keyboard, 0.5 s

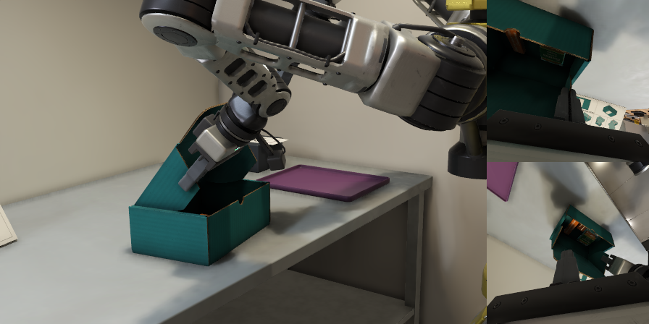R 56 140 1158, -43 89 14, 27 27 -93, 0. L -96 268 1019, -61 73 31, -40 5 -91, 2. Base. Camera 406, -1 23 97, 100 3 0

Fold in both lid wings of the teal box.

R> a74 r36 s19 i12 q32 l13 L> x2
